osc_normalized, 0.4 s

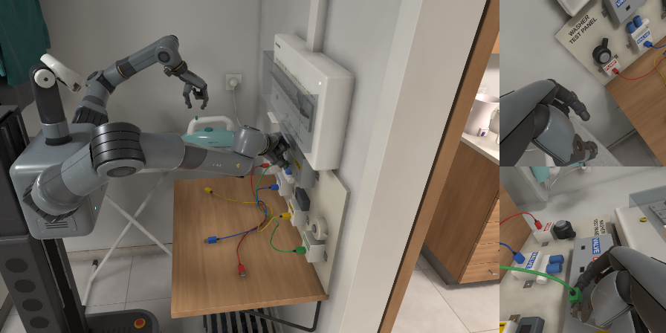R 697 -32 271, 66 5 -75, 18 96 22, 5, tips 17 31 123, 25 60 124, 6 45 63, -14 43 56. L 440 359 317, -4 7 -100, -100 -3 4, 18, tips 16 -23 124, 26 -71 125, 6 -43 75, -13 -40 67. Base. Camera 420 -981 815, 15 85 -50, 99 -16 3

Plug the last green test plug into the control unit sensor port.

[0.051, -0.006, -0.007, 0.000, 0.000, 0.000, 1.00, 0.001, 0.030, -0.009, 0.000, -0.026, -0.013, 0.000, 0.000, 0.007, 0.000, 0.000, 0.000, 0.000, 0.000, 0.000, 0.000, 0.000, 0.000, 0.62, 0.000, 0.000, 0.000, 0.000, 0.000, 0.000, 0.000, 0.000, 0.000, 0.000, 0.000, 0.000, 0.000, 0.000, 0.000]
